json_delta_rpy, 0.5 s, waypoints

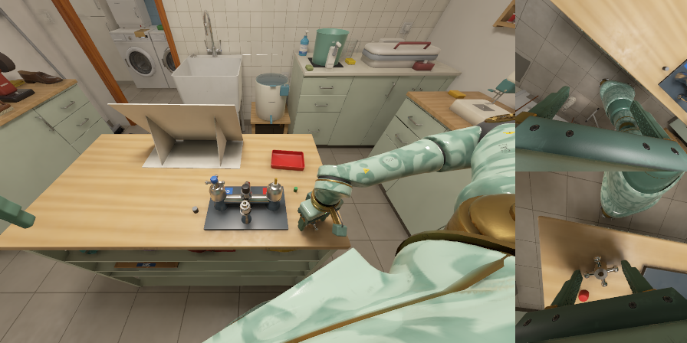R 270 -301 22, 1 0 -100, 6 100 0, 71. L 413 303 281, 0 0 -100, 0 -100 0, 110. Base. Head -27 48. Camera 130 -36 538, 59 -30 -75, -45 -89 0

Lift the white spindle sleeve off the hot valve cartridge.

{"right": {"position": {"x": 42.4, "y": -27.0, "z": 159.7}}, "left": {"position": {"x": 0.2, "y": 0.2, "z": -0.1}}}
